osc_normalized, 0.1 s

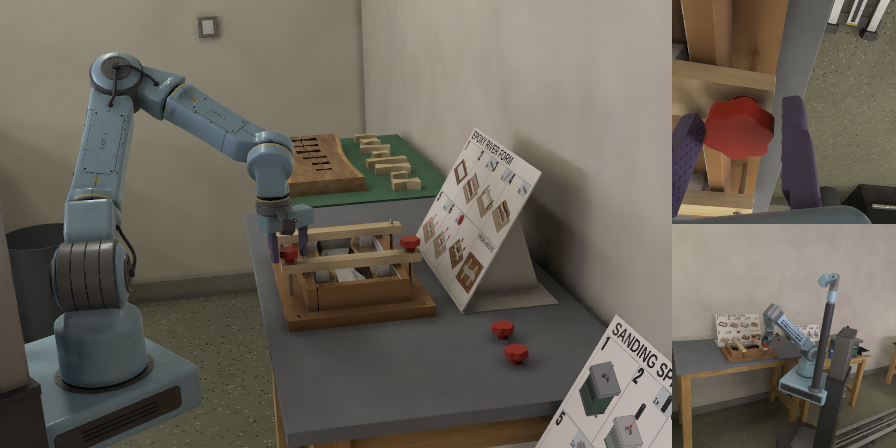R 428 -28 112, 0 0 -100, -98 19 0, 52. Base. Camera -559 -1313 693, 63 71 -31, 74 -67 -5

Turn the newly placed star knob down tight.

[0.004, -0.027, 0.000, 0.000, 0.000, 0.288, -0.43, 0.000, 0.000, 0.000]
